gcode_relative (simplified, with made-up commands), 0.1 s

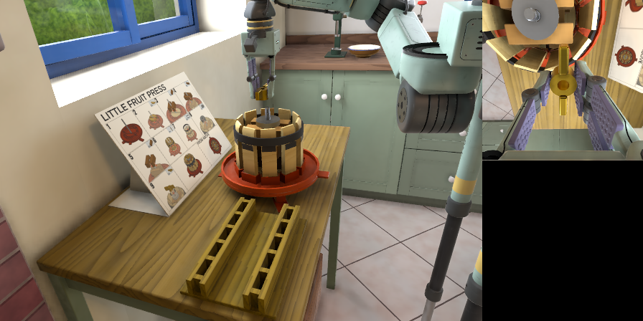R 606 -115 1010, 0 0 -100, 100 -2 0, 29. Base. Camera 329 721 1259, 35 -82 -46, -93 -36 -7

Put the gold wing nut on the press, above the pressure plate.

G91 G1 X-8.4 Y16.3 Z4.1 A0.0 B0.0 C0.0 S0.3
